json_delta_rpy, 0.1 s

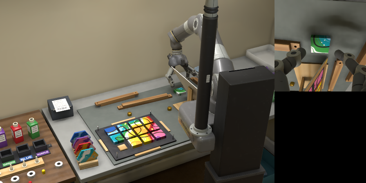R 705 -47 79, -20 -4 -98, 19 -98 0, 68, tips 0 -46 176, 30 124 157, 0 45 179, -30 125 157. Base. Camera -1338 772 1363, 82 -23 -52, -27 -96 -1

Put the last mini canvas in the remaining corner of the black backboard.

{"arm": {"position": {"x": -0.8, "y": -0.1, "z": -4.3}}}
